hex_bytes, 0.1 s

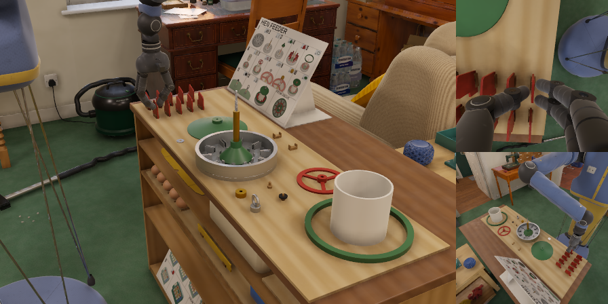R -249 643 1631, 0 100 1, -90 0 -45, 8, tips 0 -16 175, 15 15 177, -15 15 177. Base. Camera 706, 0 46 89, 100 1 0

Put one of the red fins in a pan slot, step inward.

800800800800800800E97800800800800800800800800800800800800
